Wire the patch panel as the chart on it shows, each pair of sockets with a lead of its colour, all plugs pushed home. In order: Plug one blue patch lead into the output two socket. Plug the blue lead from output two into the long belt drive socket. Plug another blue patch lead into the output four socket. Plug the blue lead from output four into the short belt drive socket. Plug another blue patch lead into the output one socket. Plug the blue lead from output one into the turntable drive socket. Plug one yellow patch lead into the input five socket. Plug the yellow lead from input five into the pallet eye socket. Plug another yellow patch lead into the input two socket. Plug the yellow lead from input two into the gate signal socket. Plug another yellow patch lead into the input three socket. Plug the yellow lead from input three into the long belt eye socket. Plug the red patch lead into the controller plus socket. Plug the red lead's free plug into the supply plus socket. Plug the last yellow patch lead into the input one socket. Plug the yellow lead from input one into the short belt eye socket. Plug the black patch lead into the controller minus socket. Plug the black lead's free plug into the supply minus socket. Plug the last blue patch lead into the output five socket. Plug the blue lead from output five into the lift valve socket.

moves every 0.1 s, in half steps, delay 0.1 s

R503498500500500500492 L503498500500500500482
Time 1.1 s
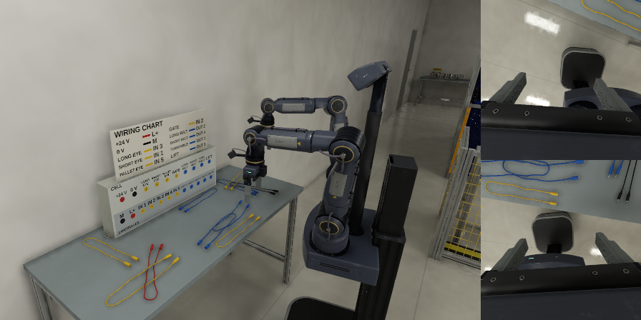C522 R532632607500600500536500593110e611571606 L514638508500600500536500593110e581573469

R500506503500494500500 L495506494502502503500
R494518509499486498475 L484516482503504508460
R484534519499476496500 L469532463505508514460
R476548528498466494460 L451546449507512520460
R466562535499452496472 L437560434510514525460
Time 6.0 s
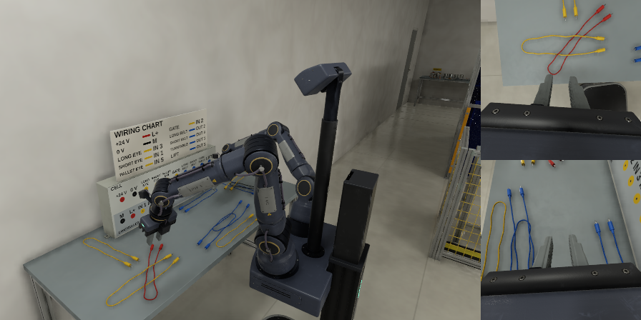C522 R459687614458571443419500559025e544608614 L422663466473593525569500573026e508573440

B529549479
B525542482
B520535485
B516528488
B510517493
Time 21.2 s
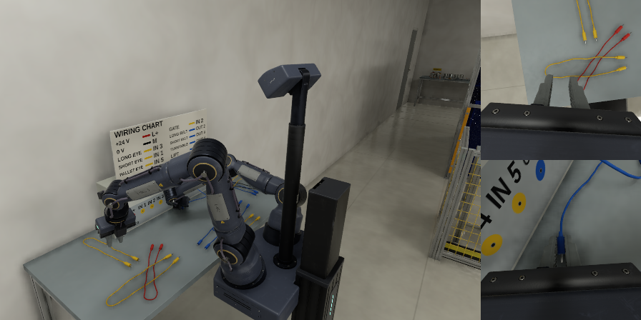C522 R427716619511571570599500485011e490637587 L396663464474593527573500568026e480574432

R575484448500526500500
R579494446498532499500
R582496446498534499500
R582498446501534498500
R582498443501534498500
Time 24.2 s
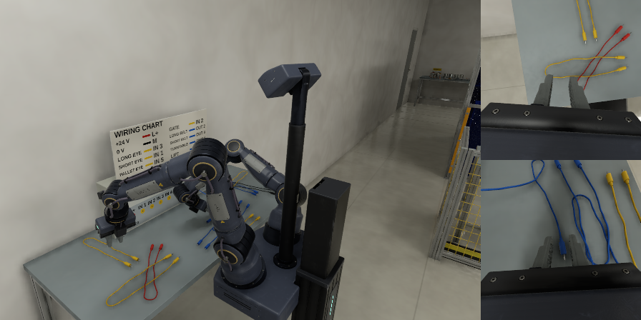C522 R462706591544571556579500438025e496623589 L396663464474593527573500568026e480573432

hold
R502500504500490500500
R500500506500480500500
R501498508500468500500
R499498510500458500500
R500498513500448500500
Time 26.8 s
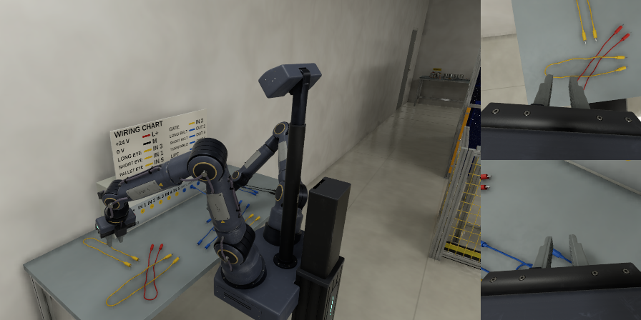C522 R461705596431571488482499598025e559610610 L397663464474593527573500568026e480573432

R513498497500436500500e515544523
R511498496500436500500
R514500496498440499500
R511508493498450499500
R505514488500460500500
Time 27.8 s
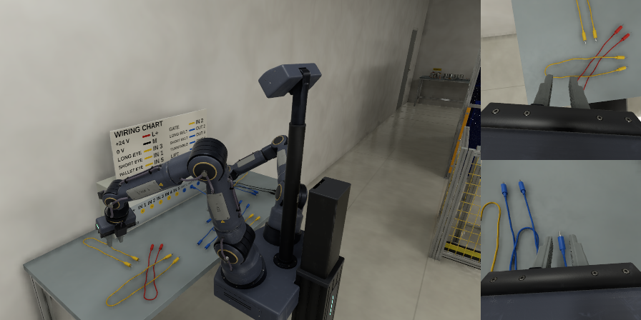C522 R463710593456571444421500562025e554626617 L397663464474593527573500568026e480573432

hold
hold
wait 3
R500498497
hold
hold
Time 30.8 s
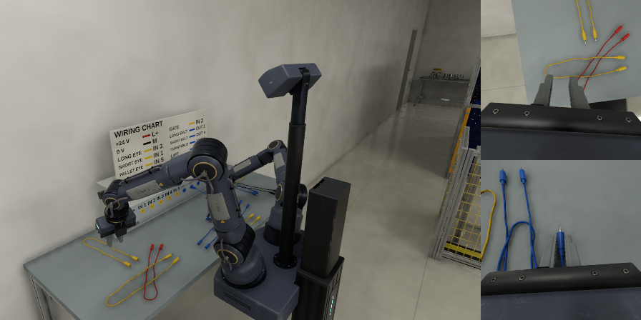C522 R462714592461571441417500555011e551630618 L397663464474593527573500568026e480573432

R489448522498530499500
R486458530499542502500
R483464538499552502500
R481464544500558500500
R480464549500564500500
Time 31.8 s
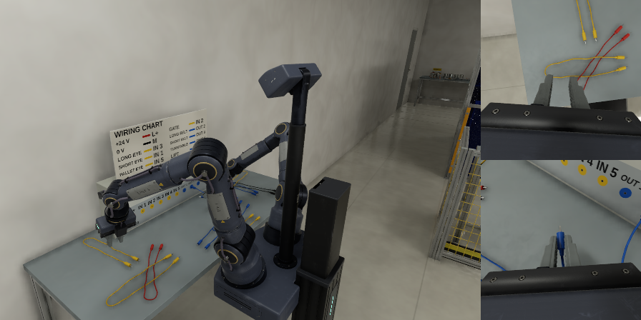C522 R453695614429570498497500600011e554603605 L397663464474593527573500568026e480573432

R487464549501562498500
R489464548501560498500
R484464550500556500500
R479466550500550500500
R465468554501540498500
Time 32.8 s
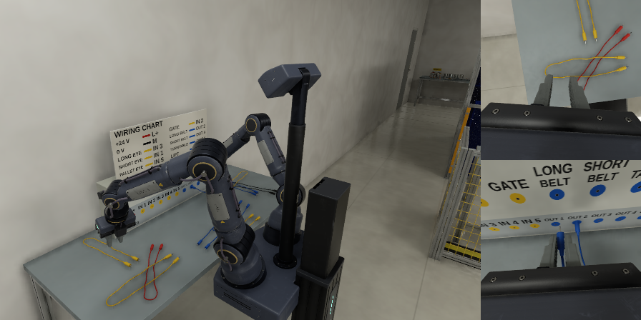C522 R439681636442571541558501581011e519587576 L396663464474593527573500568026e480573432

R496498505503500500500
hold
R501498498
hold
hold
R495490503
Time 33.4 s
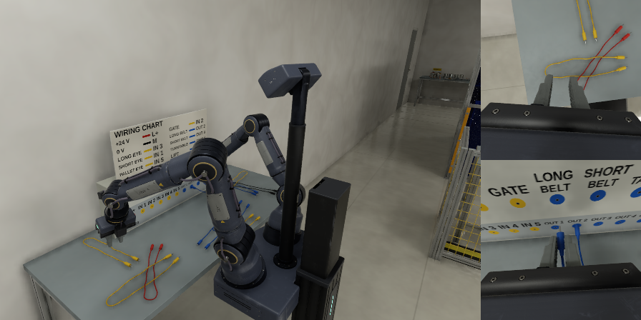C522 R439681637443571541558500581011e518587575 L396663464474593527573500568026e480573432

R487480510
R480478515499500502500
R477482518
R477486518
R480492515
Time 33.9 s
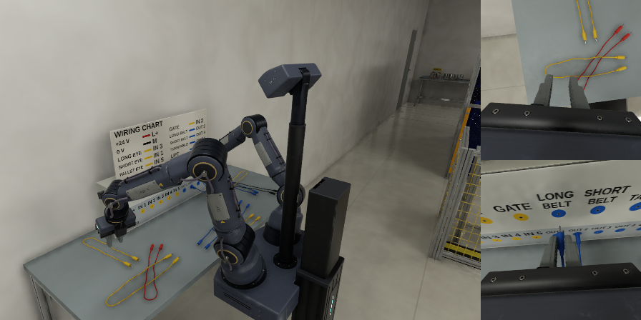C522 R433677640442571541558500581011e515589574 L396663464474593527573500568026e480573432

R484496510502500501500
R489498509
R491498508
R491498508
R489498509
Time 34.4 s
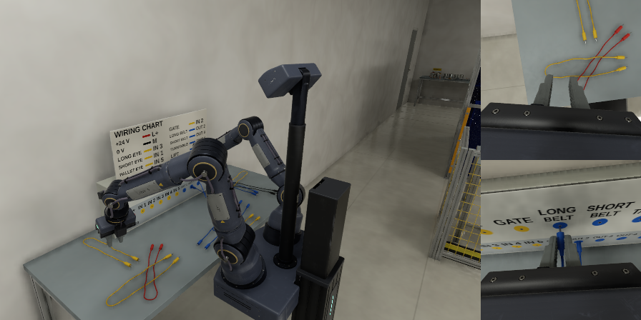C522 R430676643442570541558500581011e512591574 L396663464474593527573500568026e480573432

R488496508
R485496511503500503500
R485496511
R483496514503500505500
R480496515
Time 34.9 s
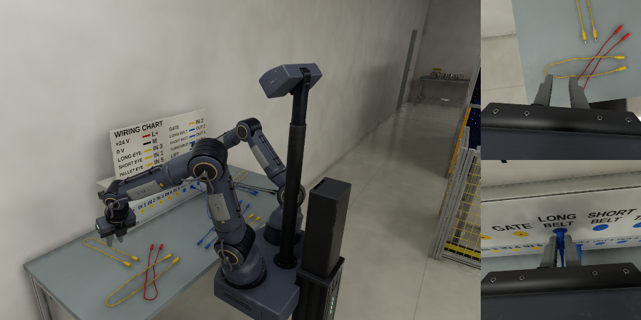C522 R427676644442570541558500581011e510593575 L397663464474593527573500568026e480573432

R485496511503500505500
hold
hold
R494496508
R499498502503500505514
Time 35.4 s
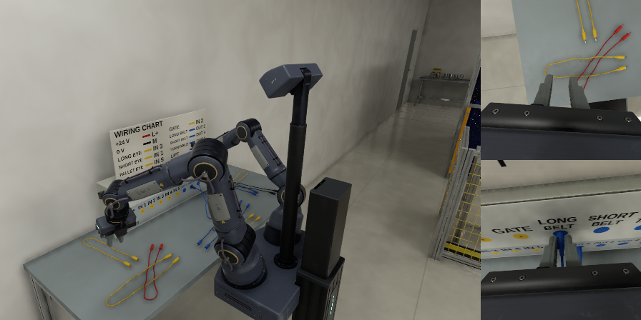C522 R427677644442570541558500582011e510594575 L397663464474593527573500568026e480573432

hold
R499498502
hold
R507494498
R515482492
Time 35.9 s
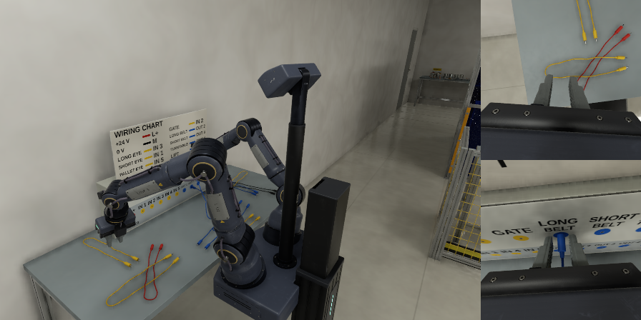C522 R427676645440568542558500582025e511593576 L396663464474593527573500568026e480573432

R524470484
R540460471
R555458460500498500500
R556470443500488500500
R549490429498476499500
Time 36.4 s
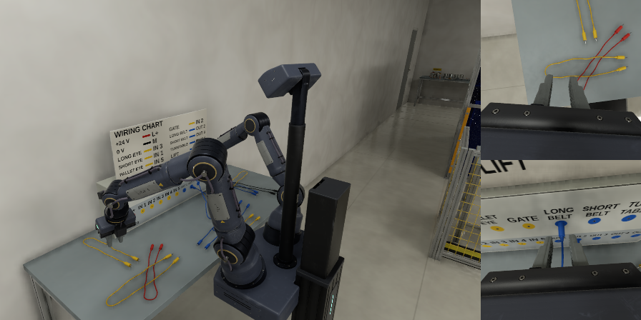C522 R436669638439568541557500582025e519586572 L396663464474593527573500568026e480573432

R534516419498462499500
R523530410498450499500
R520540402500442500500
R518542398500436500500e563536574
R519544393500434500500e548542567
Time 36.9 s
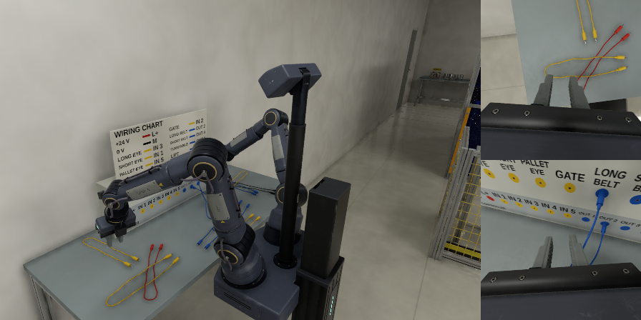C522 R444676613428569511515500599025e543586587 L397663464474593527573500568026e480573432

R518544392500436500500e532544558
R520546392498436499500e520546554
R523548392498434499500e504546548
R525546396498436499500
R526546394500436500500
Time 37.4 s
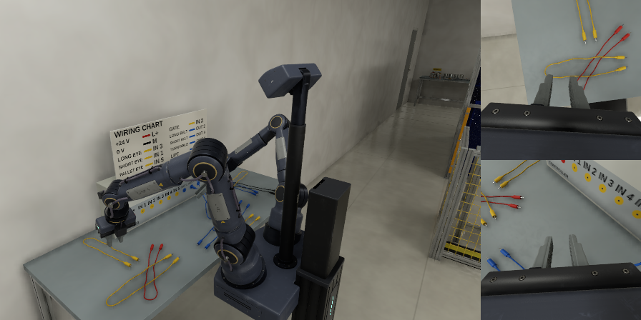C522 R448686588433570475465500594025e548594597 L396663464474593527573500568026e480573432

R526546394500436500500
R529548394500436500500
R529548397501436498500
R528548401501438498500
R522548411501448498500
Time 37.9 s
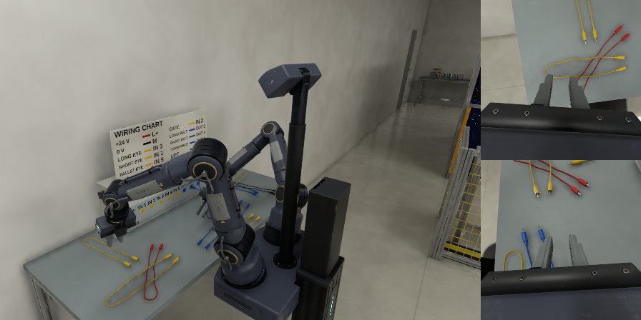C522 R455700559460570441417500556025e537607605 L396663464474593527573500568026e480573432

R516550425501460498500
R508540447500476500500
R503530466500488500500
R501520483500496500500
R499512492500498500500
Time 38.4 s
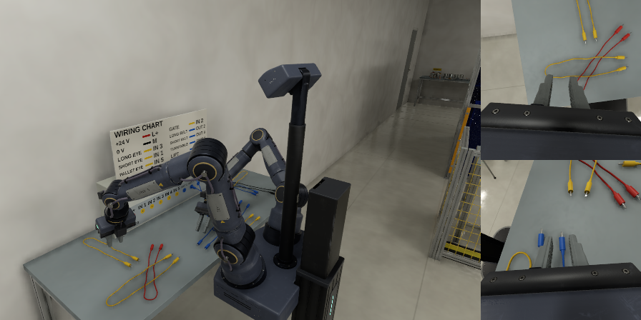C522 R457709547474570434407500537025e527614606 L396663464474593527573500568026e480573432

R500504497
hold
hold
R500512497
R498526496500502500500
R497538495
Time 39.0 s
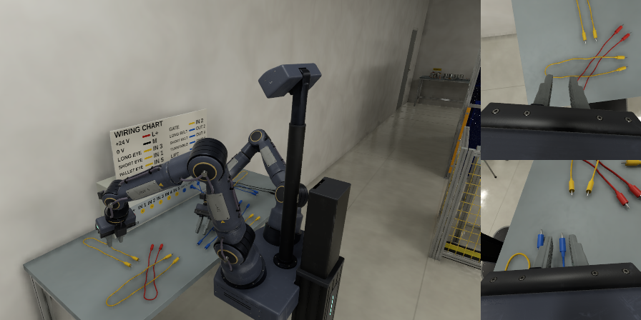C522 R457712546474570434407500537025e524618607 L397663464474593527573500568026e480573432

R498542496500502500500
R500538497
R501526498
hold
R503502500
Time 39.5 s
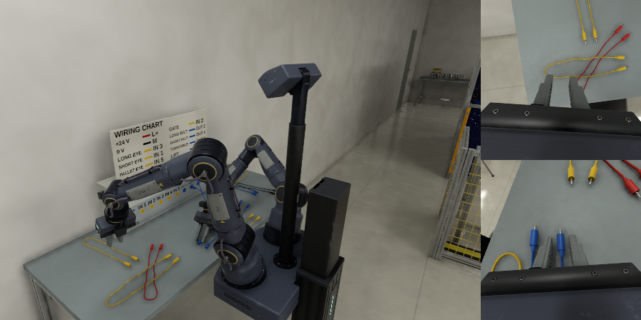C522 R456721545473570434407500538025e521624608 L396663464474593527573500568026e480573432

hold
R503500500500500500474
hold
hold
hold
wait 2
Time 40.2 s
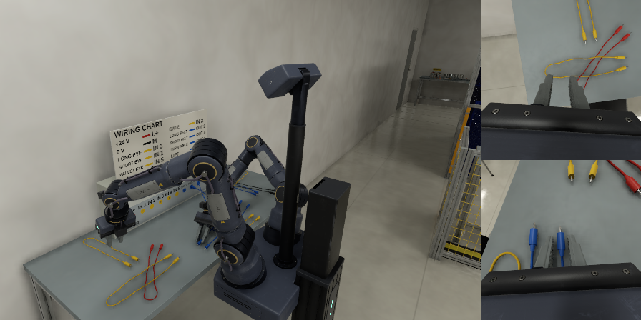C522 R456721545473570434407500538014e521624609 L396663464474593527573500568026e480573432

hold
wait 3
R501480498
R502458501503502500500
R505430509504508498500
R509410518505514497500
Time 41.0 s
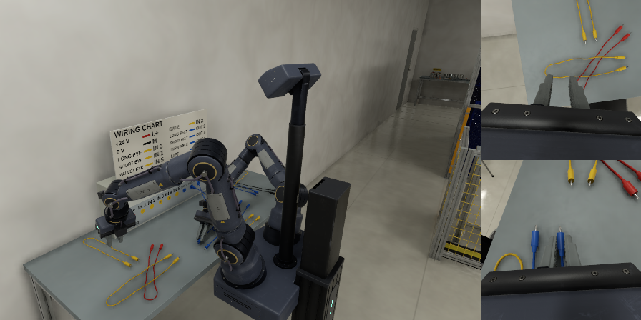C522 R456716546473571435408500539011e524617606 L396663464474593527573500568026e480573432

R517392533509524495500
R522384545514532493500
R526382553515538492500e585376414
R526382556515542489500
R528380557513542487500
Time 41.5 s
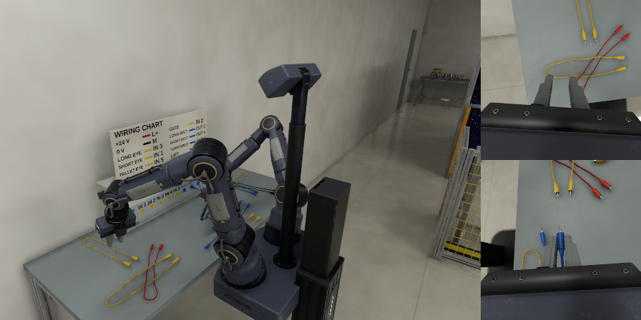C522 R461687556462579452422500562011e544587588 L397663464474593527573500568026e480573432

R528380557510540488500
R524378552508536491500
R523372548504534495500
R519368542499530502500
R519368539495528506500
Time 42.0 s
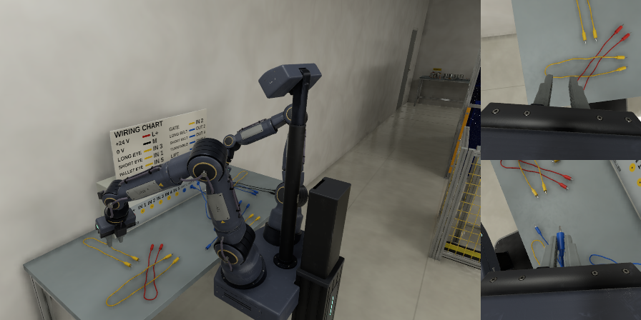C522 R466659569456585471445500583011e562575571 L396663464474593527573500568026e480574432

R516364537495524509500
R516366531494522513500
R512364529494522516500
R512362529493520518500
R511364527493518520500
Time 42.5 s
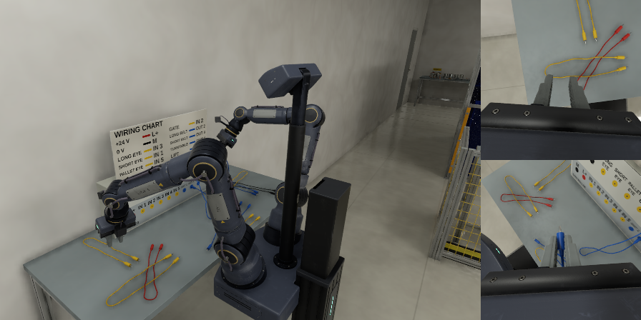C522 R471621578441578479466500594011e577573557 L396663464474593527573500568026e480574432

R508362528494518523500
R508362525492516525500
R509362523494514526500
R509360523494514529500
R509356523496516530500
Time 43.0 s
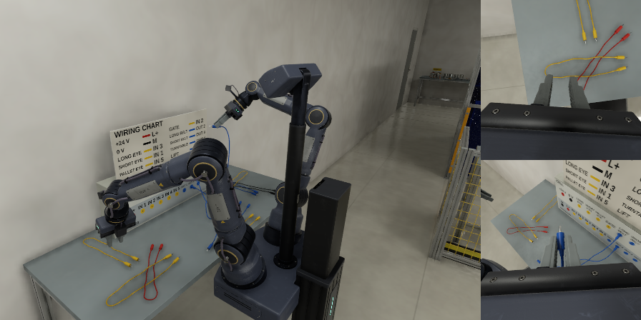C522 R473585585424563485480500598011e580573554 L396663464474593527573500568026e480574432

R508358522496514530500
R507366519496512530500
R506380518497510529500
R505400512498508524500
R504426508500506518500
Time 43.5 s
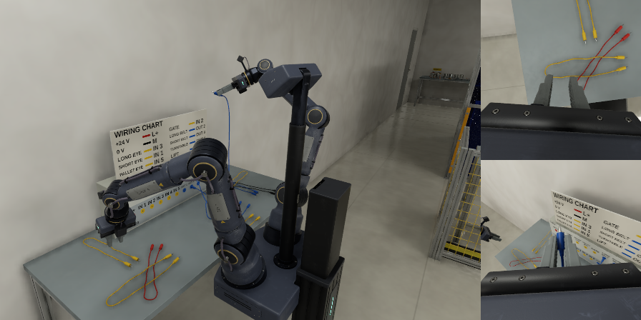C522 R474552590409541492491500600011e577573557 L397663464474593527573500568026e480574432

R502450507500504513500
R502476504
hold
hold
hold
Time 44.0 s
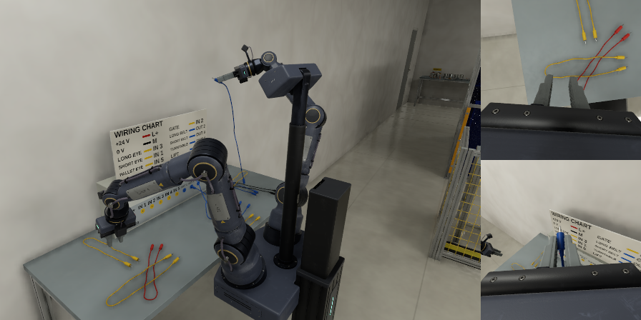C522 R475543592406534494494500600011e576573558 L396663464474593527573500568026e480574432

hold
hold
R504500498
hold
hold
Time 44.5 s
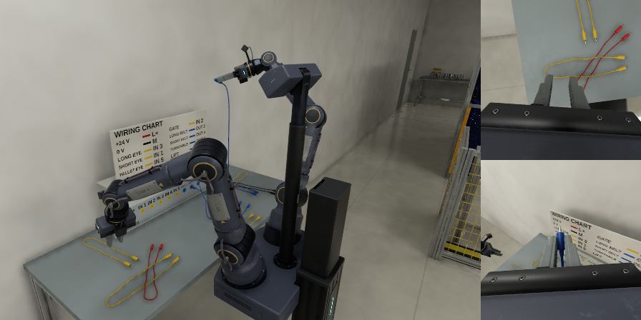C522 R475543592406534494494500600011e576573558 L396663464474593527573500568026e480574432

hold
hold
hold
hold
hold
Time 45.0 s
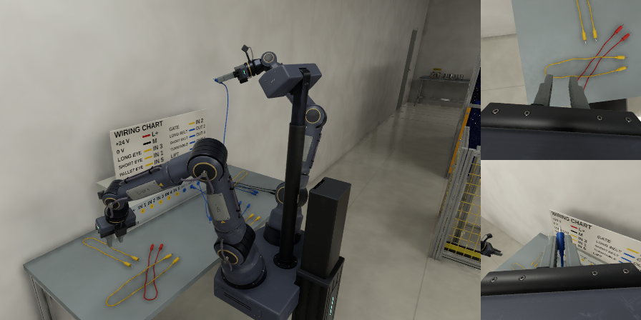C522 R475543592406534494494500600011e576573558 L396663464474593527573500568026e480574432

hold
hold
hold
hold
hold
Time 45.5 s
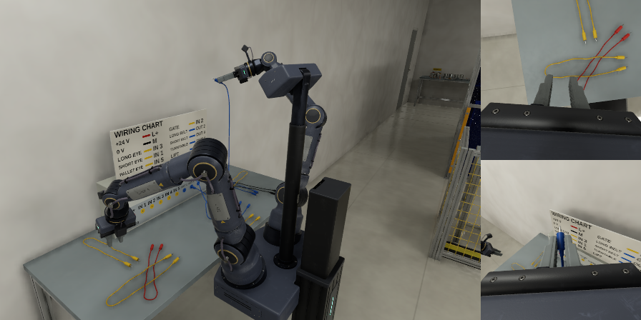C522 R475543592406534494494500600011e576573558 L396663464474593527573500568026e480574432

hold
hold
hold
hold
hold
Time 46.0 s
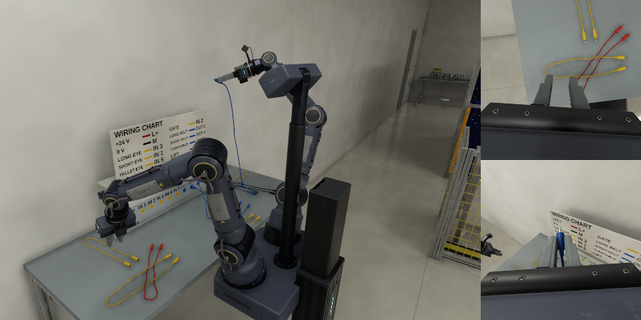C522 R475543592406534494494500600011e576573558 L396663464474593527573500568026e480574432

hold
hold
hold
hold
hold
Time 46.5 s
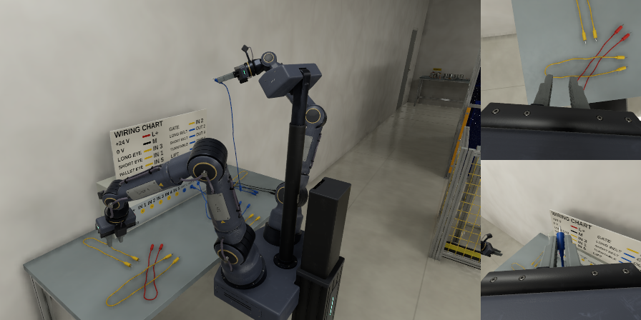C522 R475543592406534494494500600011e576573558 L396663464474593527573500568026e480574432

hold
hold
hold
hold
hold
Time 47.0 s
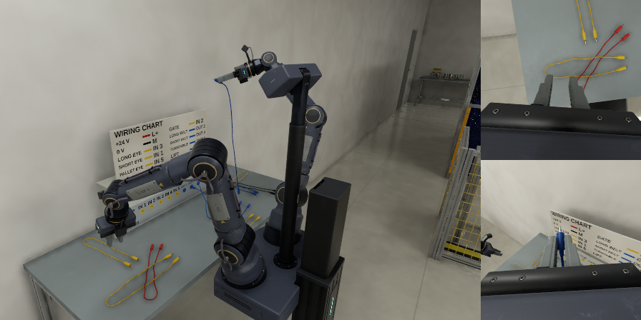C522 R475543592406534494494500600011e576573558 L396663464474593527573500568026e480574432

hold
hold
hold
hold
hold
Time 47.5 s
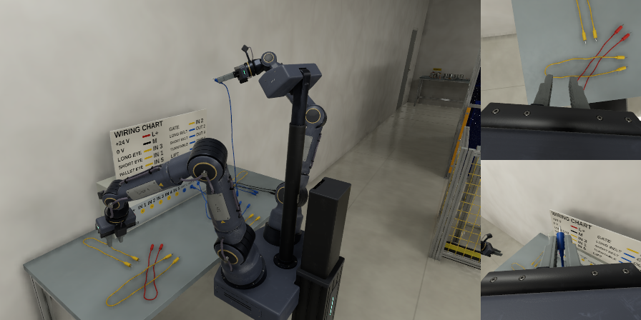C522 R475543592406534494494500600011e576573558 L396663464474593527573500568026e480574432

hold
hold
hold
hold
hold
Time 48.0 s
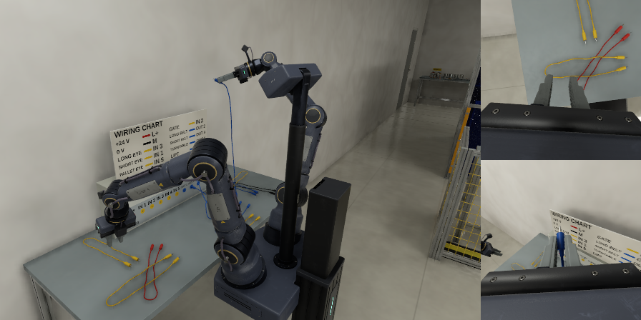C522 R475543592406534494494500600011e576573558 L396663464474593527573500568026e480574432

hold
hold
hold
hold
hold
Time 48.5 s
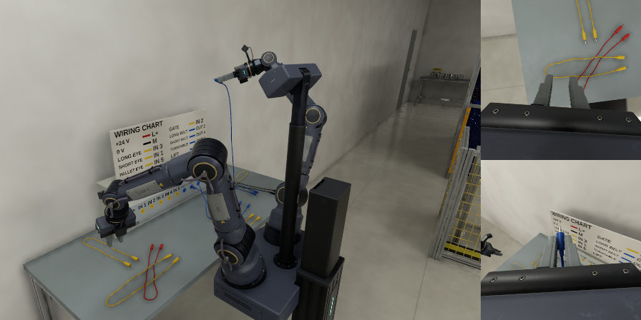C522 R475543592406534494494500600011e576573558 L396663464474593527573500568026e480574432

hold
hold
hold
hold
hold
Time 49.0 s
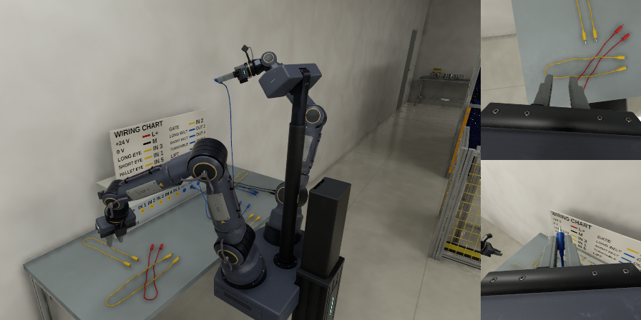C522 R475543592406534494494500600011e576573558 L396663464474593527573500568026e480574432

hold
hold
hold
hold
hold
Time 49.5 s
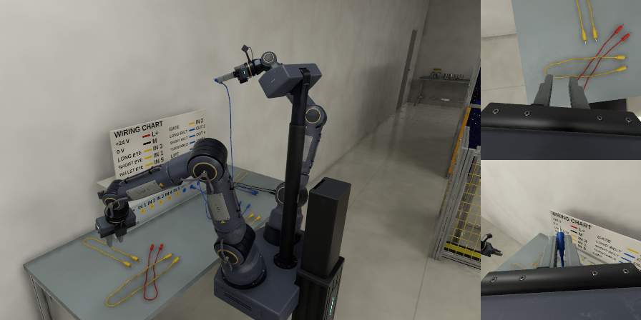C522 R475543592406534494494500600011e576573558 L396663464474593527573500568026e480574432

hold
hold
hold
hold
hold
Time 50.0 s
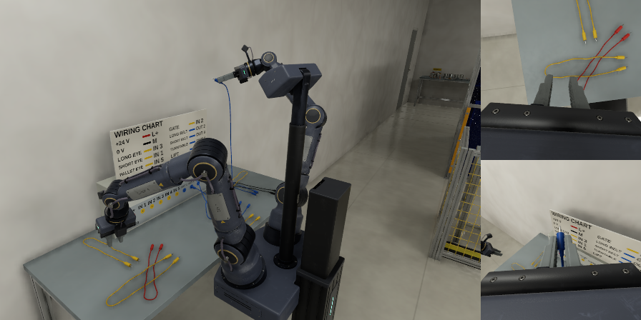C522 R475543592406534494494500600011e576573558 L396663464474593527573500568026e480574432

hold
hold
hold
hold
hold
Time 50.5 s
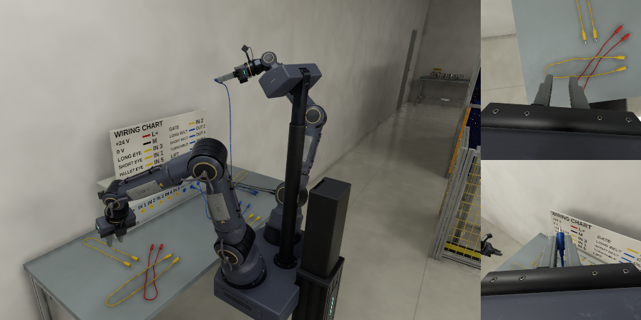C522 R475543592406534494494500600011e576573558 L396663464474593527573500568026e480574432

hold
hold
hold
hold
hold
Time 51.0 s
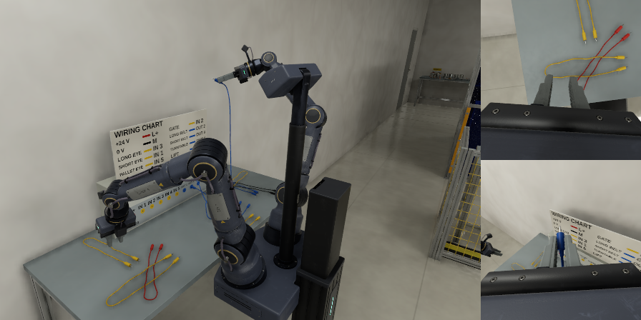C522 R475543592406534494494500600011e576573558 L396663464474593527573500568026e480574432

hold
hold
hold
hold
hold
